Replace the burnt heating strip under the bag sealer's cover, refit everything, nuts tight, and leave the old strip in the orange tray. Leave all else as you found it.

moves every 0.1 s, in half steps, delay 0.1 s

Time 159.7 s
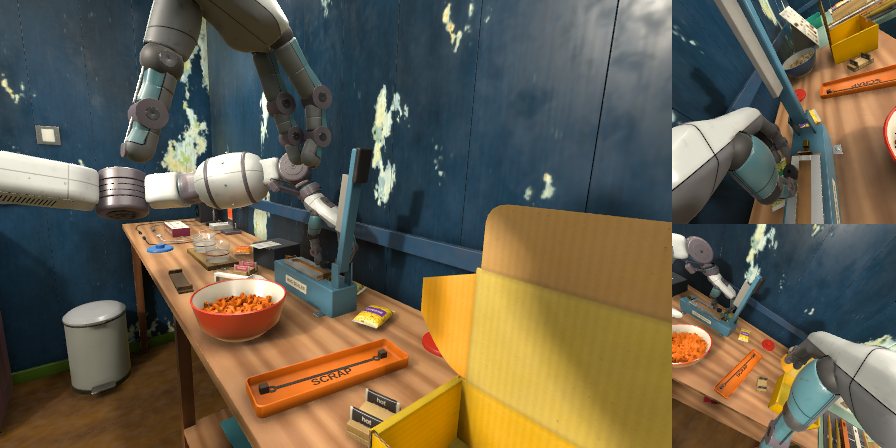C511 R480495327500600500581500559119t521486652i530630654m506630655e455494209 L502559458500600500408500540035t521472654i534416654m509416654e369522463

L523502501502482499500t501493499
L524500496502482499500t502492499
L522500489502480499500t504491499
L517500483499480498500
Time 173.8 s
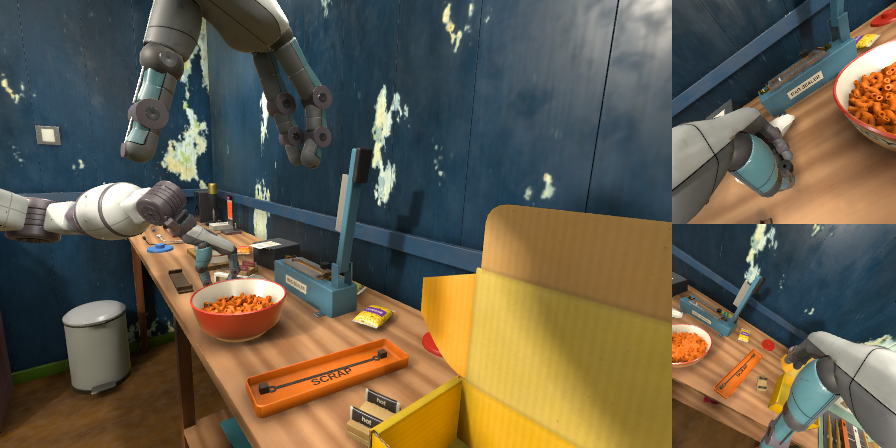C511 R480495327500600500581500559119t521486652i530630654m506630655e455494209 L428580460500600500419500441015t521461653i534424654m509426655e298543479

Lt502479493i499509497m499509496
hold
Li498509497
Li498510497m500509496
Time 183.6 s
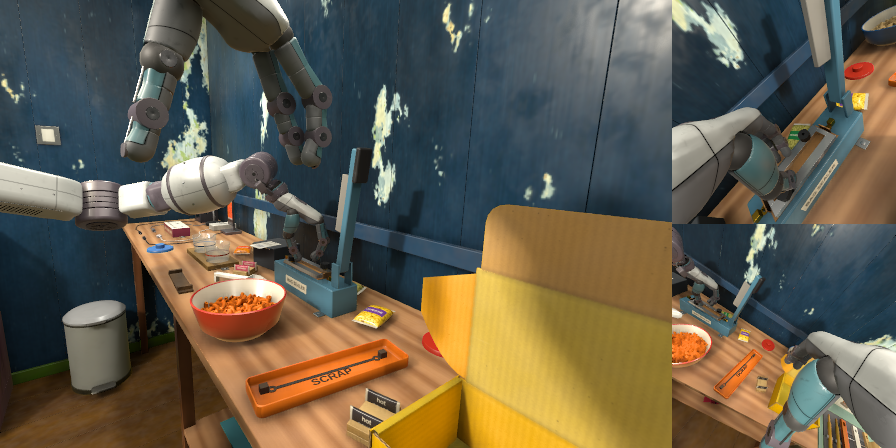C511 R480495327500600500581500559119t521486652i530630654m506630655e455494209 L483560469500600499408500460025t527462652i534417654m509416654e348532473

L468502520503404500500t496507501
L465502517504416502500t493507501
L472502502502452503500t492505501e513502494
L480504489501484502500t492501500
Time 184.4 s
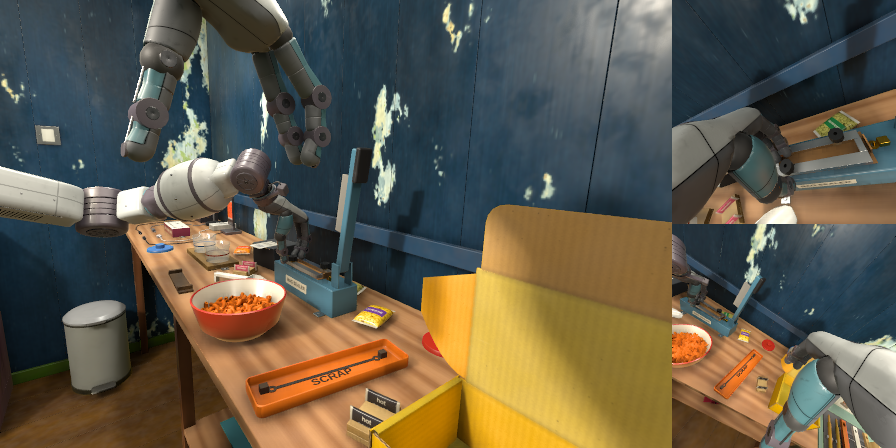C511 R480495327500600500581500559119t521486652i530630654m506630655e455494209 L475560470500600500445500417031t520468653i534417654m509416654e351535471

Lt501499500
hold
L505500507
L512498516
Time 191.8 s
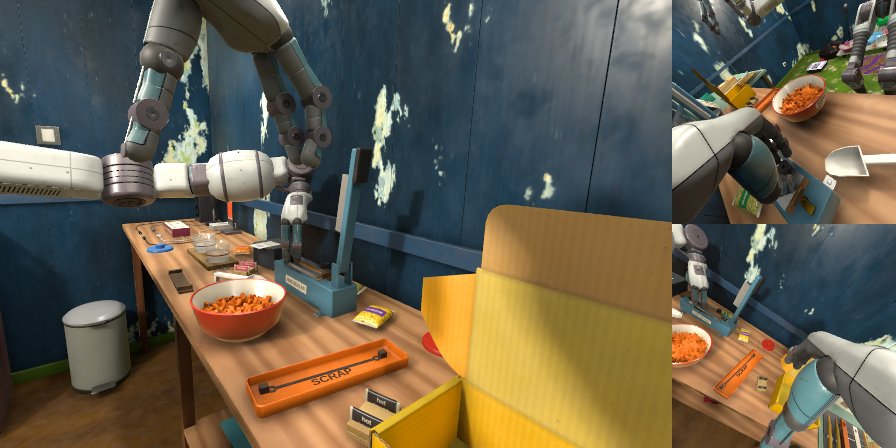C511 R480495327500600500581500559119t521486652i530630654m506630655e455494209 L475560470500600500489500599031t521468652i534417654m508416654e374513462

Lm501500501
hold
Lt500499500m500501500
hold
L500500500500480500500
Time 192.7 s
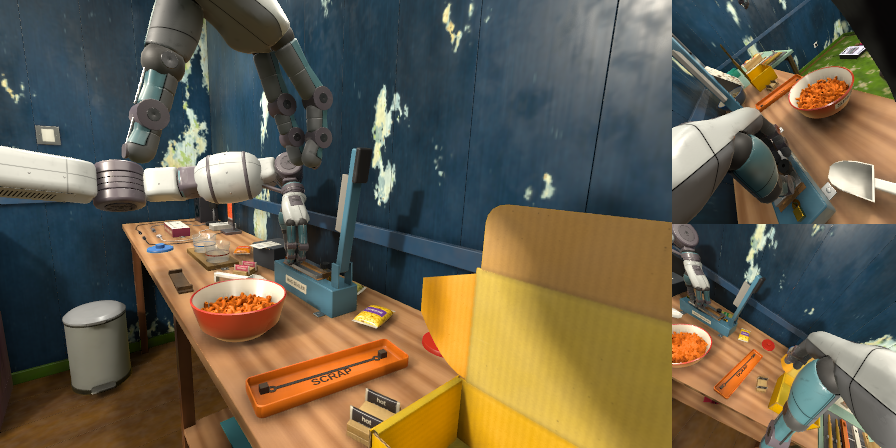C511 R480495327500600500581500559119t521486652i530630654m506630655e455494209 L475560471499600501446499584031t521468653i533416655m509416655e358519472

L499498498499410496500e402516545
L500498497498414497500
L500500497498420497500
L500500497499424498500
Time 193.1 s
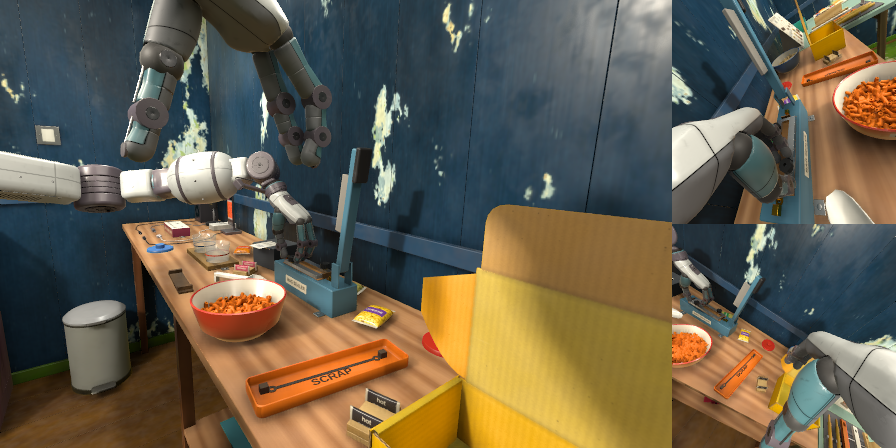C511 R480495327500600500581500559119t521486652i530630654m506630655e455494208 L475560470499600500407499536031t521468653i533416655m509416655e342520479

L499500498500424497500e469528505
L500500497500422497500
L500502497502420499500
L502498499502416499500
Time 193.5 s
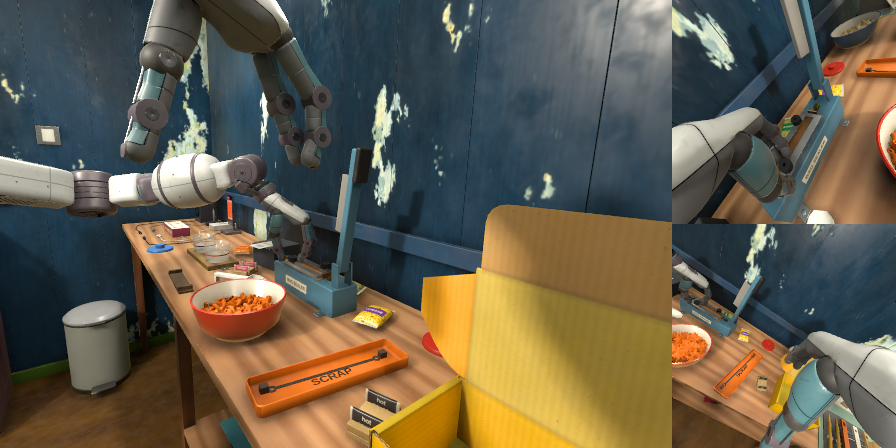C511 R480495327500600500581500559119t521486652i530630654m506630655e455494209 L475560470499600500402499480031t521468653i533416655m509416655e338524480

L502500496500412500500
L503500498501408502500
L503500498503408500500
L502500499503418500500
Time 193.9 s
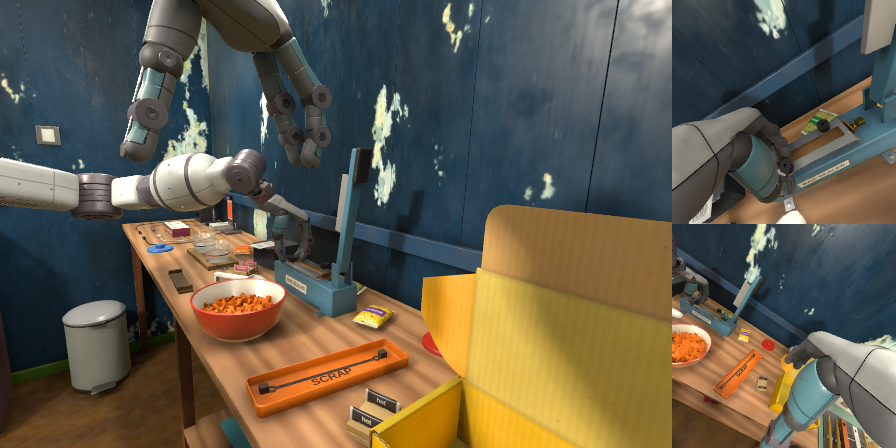C511 R480495327500600500581500559119t521486652i530630654m506630655e455494209 L475560470500600499435499424031t521468653i533416655m509416655e346526475

L502500499504438502500e556498475
L502500499502466503500
hold
hold
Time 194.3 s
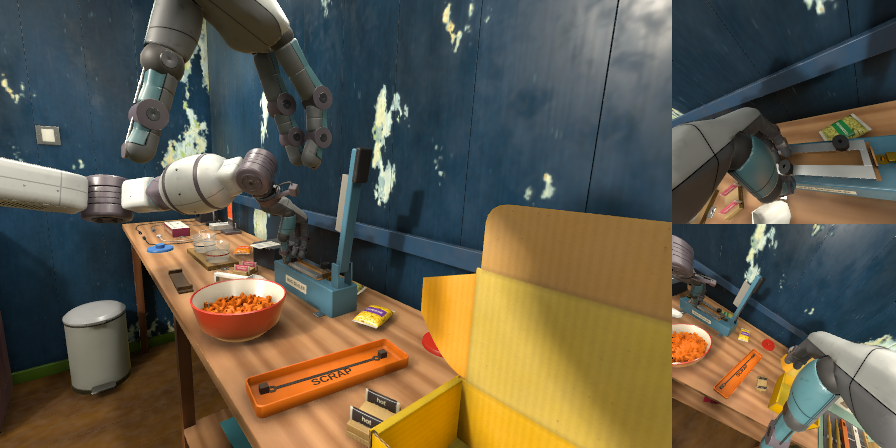C511 R480495327500600500581500559119t521486652i530630654m506630655e455494209 L475560470500600500459500409031t521468653i533416655m509416655e354526472

hold
Lt500498500i500502500m500503500
Lt500495500i500505500m500506500
Lt500491500i500508500m500509500
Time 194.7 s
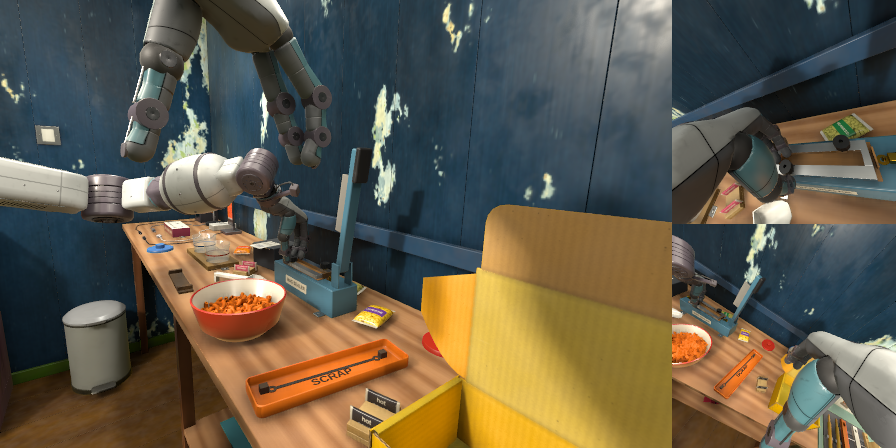C511 R480495327500600500581500559119t521486652i530630654m506630655e455494209 L475560470500600500459500409026t521466653i533419655m509419655e354526472

Lt500490500i500510500m500506500
Lt500496500i500505500m500506500
Lt500499499i500501499m500501499
Lt501486495i499507497m500507496
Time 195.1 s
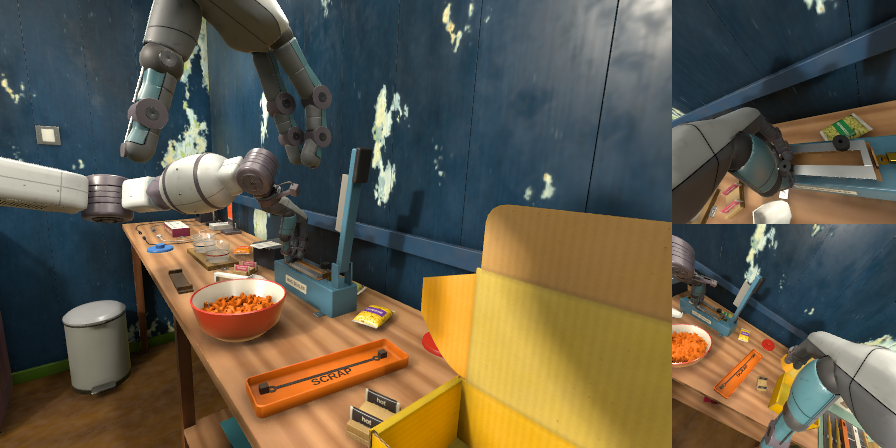C511 R480495327500600500581500559119t521486652i530630654m506630655e455494209 L475560470500600500459500409016t521462654i534424655m509425655e354526472

Lt503474490i498512495m499511494
Lt504467487i497516495m499514494
Lt504467487i497516495m499514494
L500498503502504499500i497516494
L500498503500526500500t504471489i498514495m499512495
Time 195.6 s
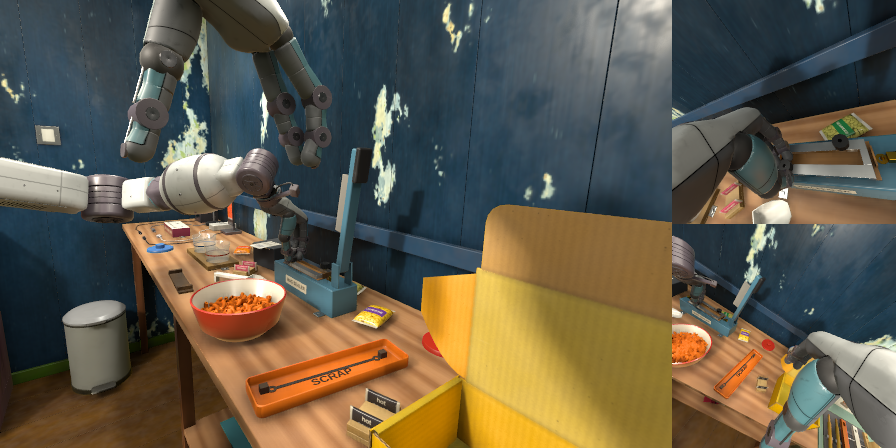C511 R480495327500600500581500559119t521486652i530630654m506630655e455494209 L475560470500600500459500409012t521459653i533426654m509427654e354526472

L500498503500550500500t504470488i498514494m499512494
L500498503499574498500t503469487e439494528
L498498501499590498500t502470489m500511495
L500498503499594498500i497514495
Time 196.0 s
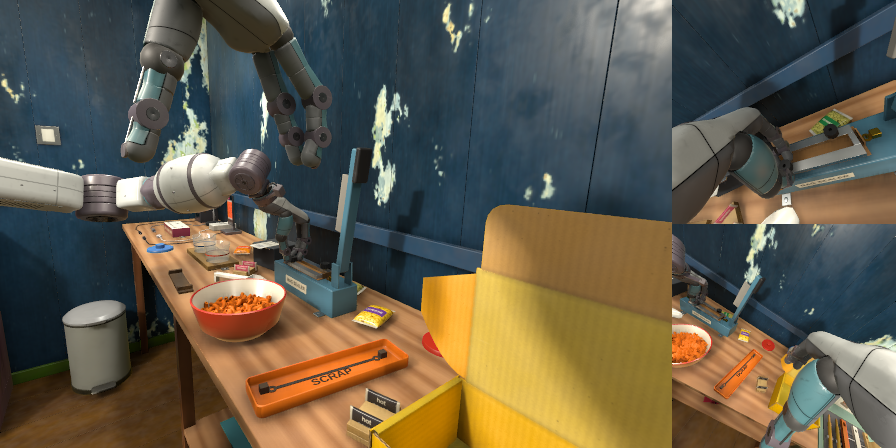C511 R480495327500600500581500559119t521486652i530630654m506630655e455494209 L475560470499600501426500433011t523459653i534426654m508428653e343525477

L500498503499590498500t502470489i497515495e457480523
L500498503498584497500t501471489
L498498501498582497500
L500498500499580498500t500474490m499510495e508496497
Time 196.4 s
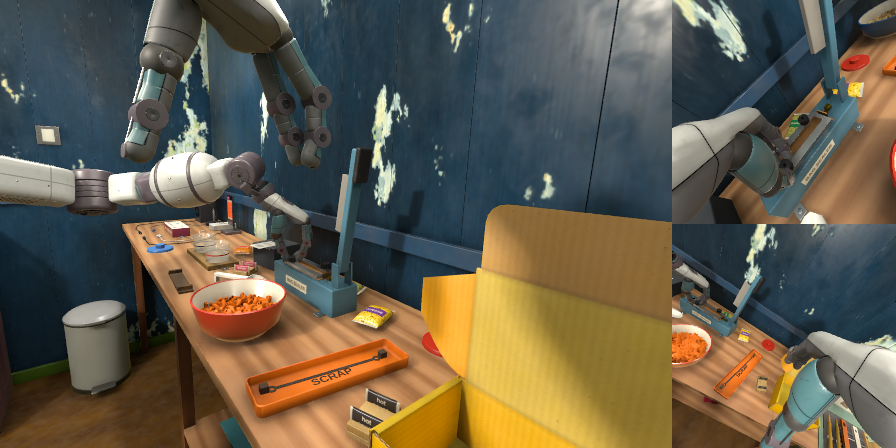C511 R480495327500600500581500559119t521486652i530630654m506630655e455494209 L475560470499600501400500491011t524458653i534424655m509428654e337523480

L500498500497580500500i498515494
L500498500497580500500t499476491i498514495m500509495
L500498500497582500500t498483494i498511496m501506497
L500498500500584500500
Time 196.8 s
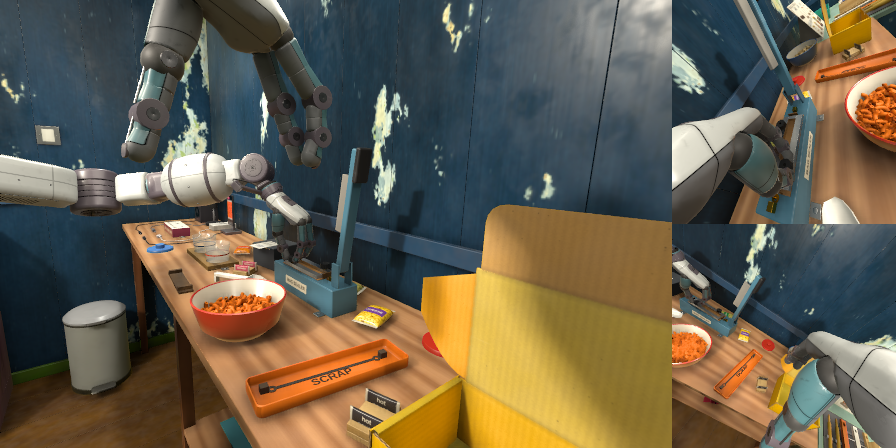C511 R480495327500600500581500559119t521486652i530630654m506630655e455494209 L475560470500600500412500548012t523458653i534424655m508427654e345523477

L500498500501588502500t498482494i498512496m500508497
L499498498501594502500t497478492i498515495m499510496e606466452
L498498497501592502500t495473489i497519493m499510495e604450449
L495498496501578502500t493469487i497521492m500509495
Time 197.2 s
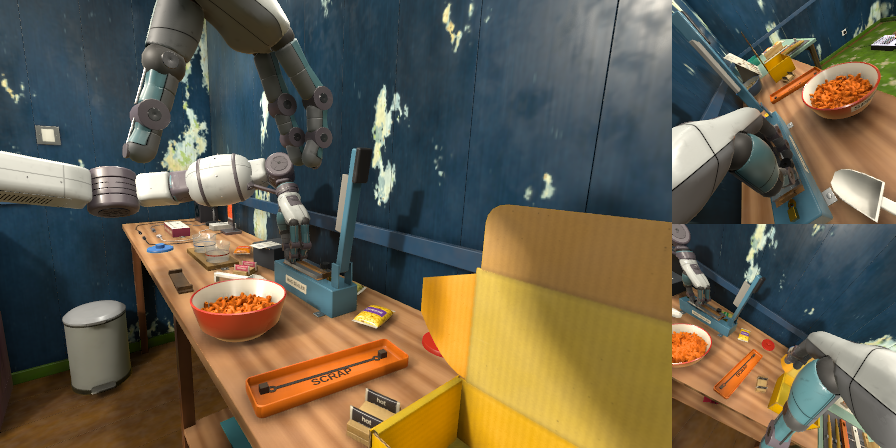C511 R480496327500600500581500559119t521486652i530630654m506630655e455494209 L476560471501600499459501591011t529458653i534422655m508431653e365517468

L493498497501552502500m501506496
L492496496502526503500t490470487
L490496497t488471488m501504498
Lt494471488i497518494m500507496
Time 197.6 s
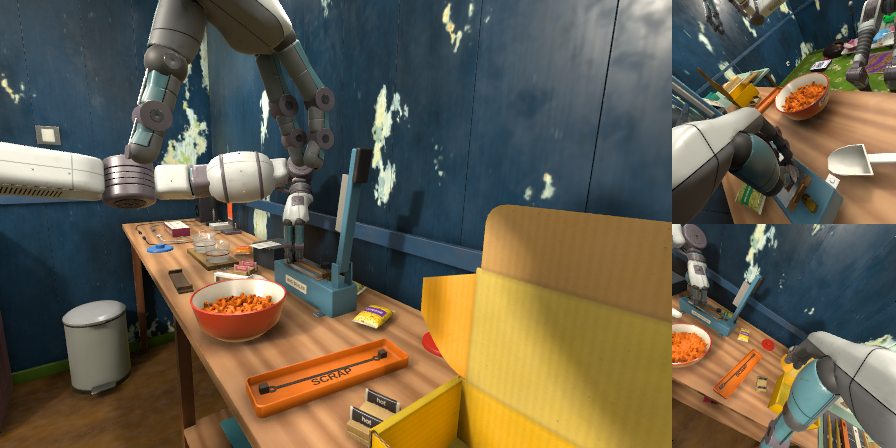C511 R481496327500600500581500559119t521486652i530630654m506630655e455494209 L476561471501600499488501599008t532457652i534423655m508433652e374513462

hold
Lt496485495i498509497m500503498
Lt499500500i501500500m500499500
Lt499500500i501500500
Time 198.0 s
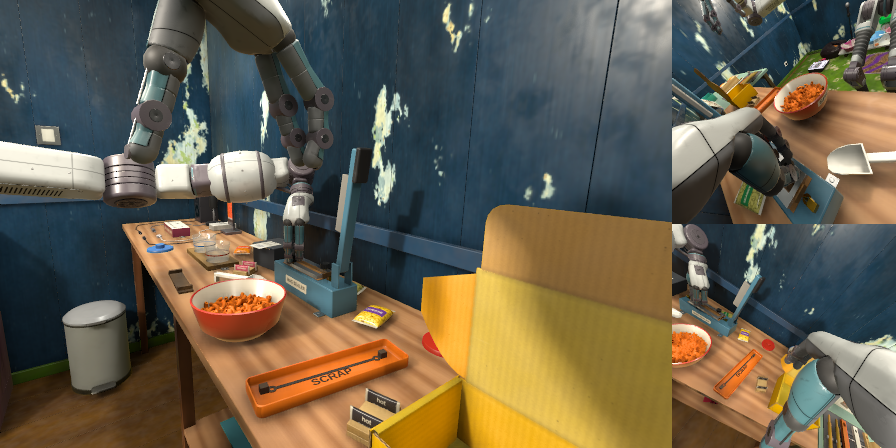C511 R480496327500600500581500559119t521486652i530630654m506630655e455494209 L476560471500600499489501599009t533457652i534422655m508433652e375513462

Lt498500500i500499500m500498500
Lt498500500
Lt498501500i500499500m501497500
Lt497505500i500496500m501492501
Lt492509500i500494500m502483502
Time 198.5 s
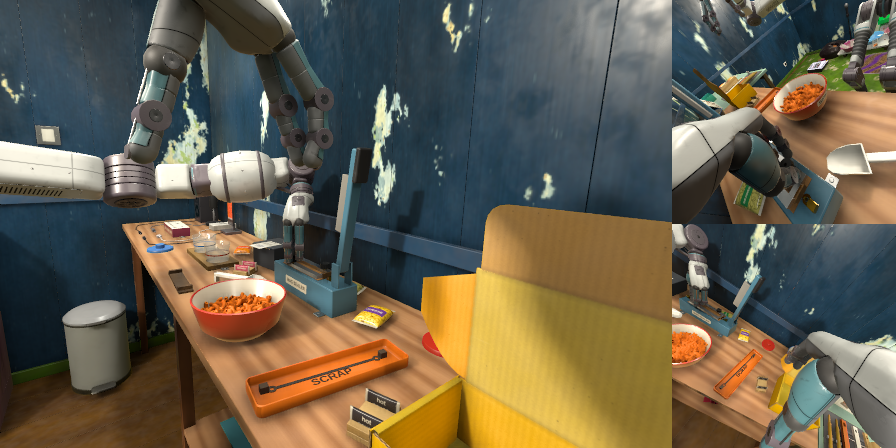C511 R480496327500600500581500559119t521486652i530630654m506630655e455494209 L476561471500600499489501599014t532461653i534420655m507432652e375513462

Lt491508500m502480502
Lt493504501i500499500m503482502
Lm501496501
Lt498500500m500503500
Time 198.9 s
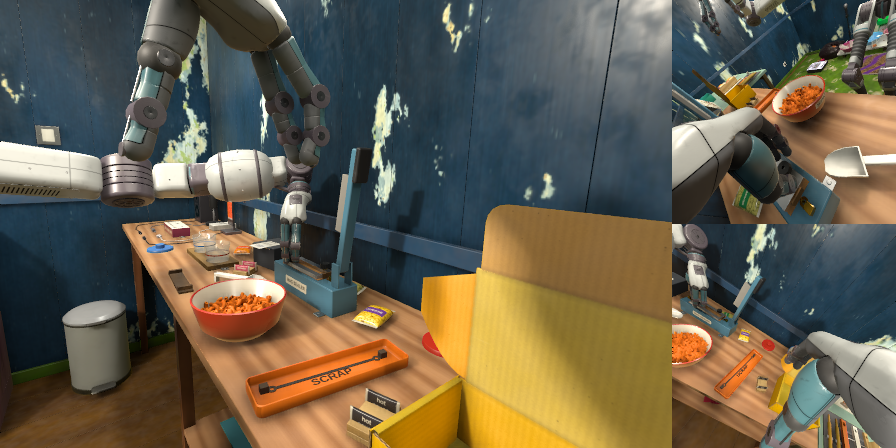C511 R480495327500600500581500559119t521486652i530630654m506630655e455494209 L475560470500600500489500599034t523468654i534416655m510411654e374513462

Lm499505500
Lm499503500
hold
hold
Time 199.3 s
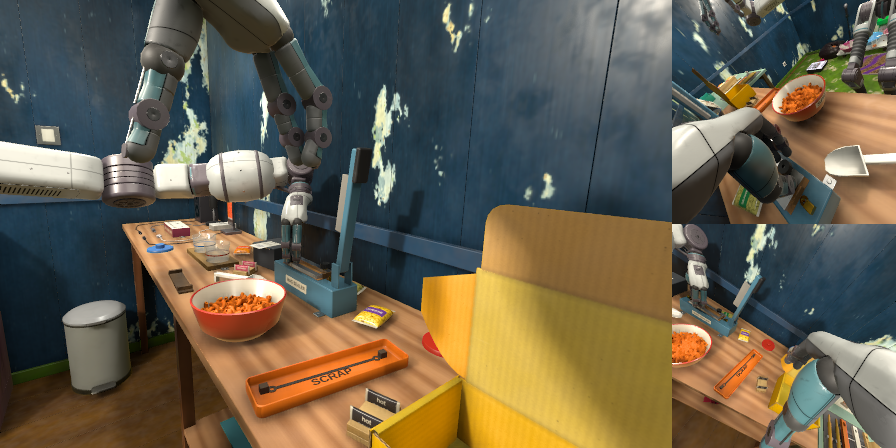C511 R480495327500600500581500559119t521486652i530630654m506630655e455494209 L475560470500600500489500599031t522468653i534416655m509416654e374513462

L500500500500486500500
L500500500500460500500e446516535
L498500501500436500500
L497498502500416500500
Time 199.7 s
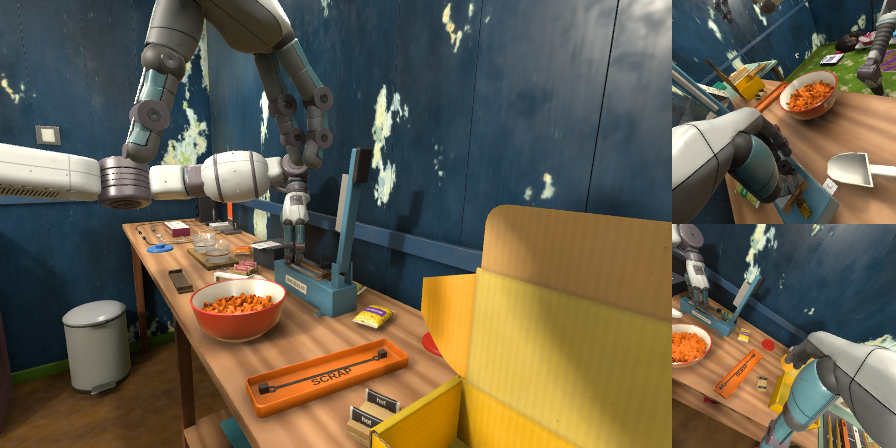C511 R480495327500600500581500559119t521486652i530630654m506630655e455494209 L475560470499600501464499593031t522468653i534416655m509416654e365516468

L498500501499408498500e390528555
L499498498499410496500
L500498497499414496500
L500498497498418497500
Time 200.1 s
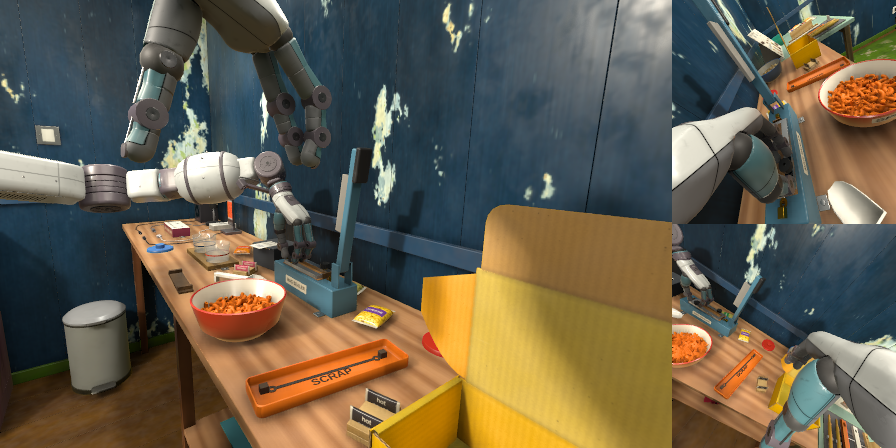C511 R480495327500600500581500559119t521486652i530630654m506630655e455494209 L475560470499600501415499552031t522468653i534416655m509416654e345520478

L499500498499422498500
L499502498499424498500e466530504
L500500497500420497500e485568486
L502502496502414499500e509594467
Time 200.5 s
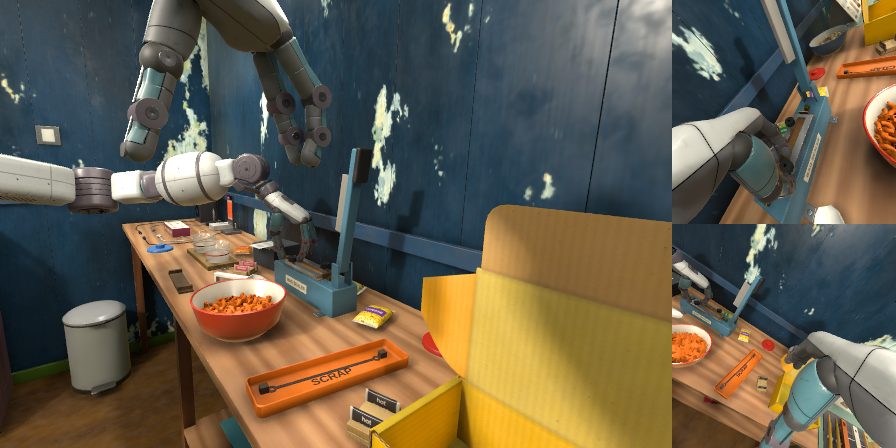C511 R480495327500600500581500559119t521486652i530630654m506630655e455494209 L475560470499600500400499497031t522468653i534416655m509416654e338526479

L502502499502408499500e532594455
L502502499500402500500
L502500499501404502500
L502496499504418502500e556498475
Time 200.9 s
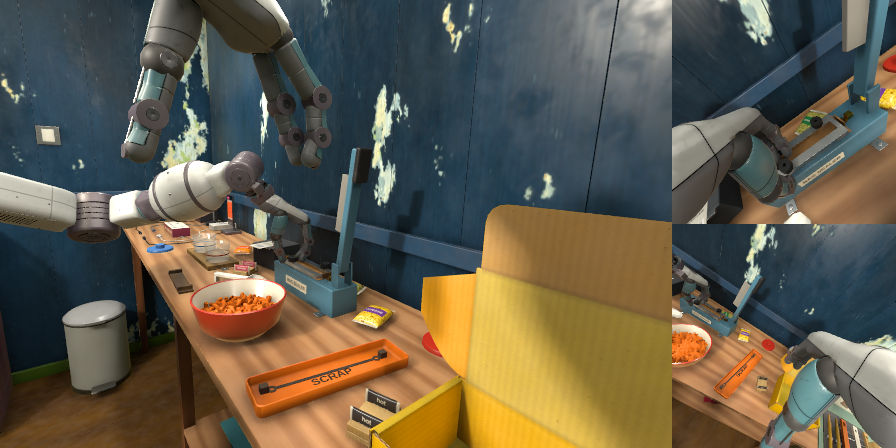C511 R480495327500600500581500559119t521486652i530630654m506630655e455494209 L475560470500600498424499434031t522468653i534416655m509416654e346540471

L502498499504442502500
L502498499504472502500
L500500500503492500500
hold
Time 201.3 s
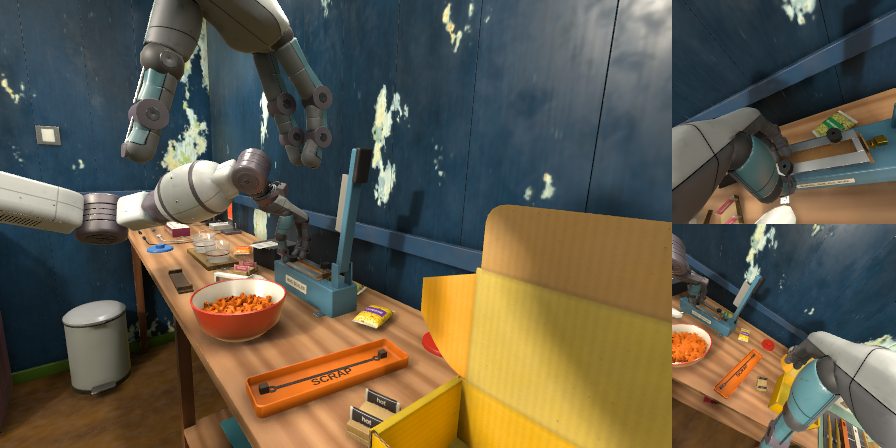C511 R480495327500600500581500559119t521486652i530630654m506630655e455494209 L475560470500600500444500417031t522468653i534416655m509416654e351539468

hold
Lt500498500i500505499m500503500
L502502499t500494500i500508499m500506500
Lt500491500i499510500m500509500
